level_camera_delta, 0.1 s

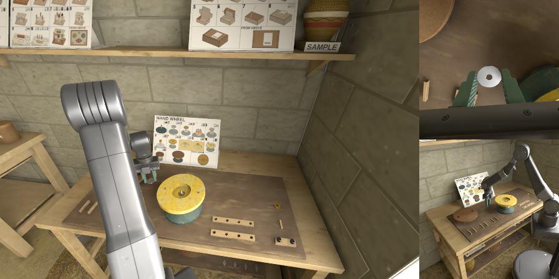R -288 617 604, -1 100 0, 97 0 24, 35. Base. Camera 730, 0 54 84, 100 0 0

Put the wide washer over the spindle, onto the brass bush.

R529466486500502500492 B500500500
